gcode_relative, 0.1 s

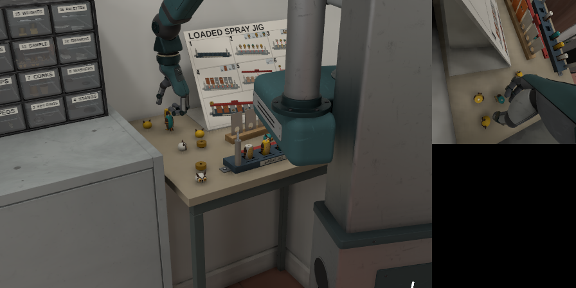R 603 343 76, 36 48 -80, -48 -64 -60, 26, tips 15 29 124, 23 69 100, 4 71 105. Base. Camera -708 412 551, 90 -15 -42, -17 -98 -2

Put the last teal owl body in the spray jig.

G4 P0
